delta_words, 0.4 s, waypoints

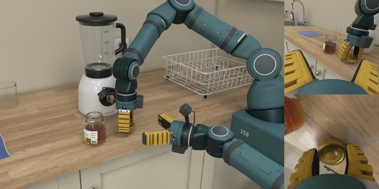R -45 483 914, 1 100 0, 13 0 99, 53. L 33 421 779, -92 2 39, 39 0 92, 87. Camera 516, 1 38 93, 100 -2 0

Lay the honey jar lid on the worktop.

R down 20 tipaway 0 close 21 L right 6 up 2 near 3 tipaway 0 open 1
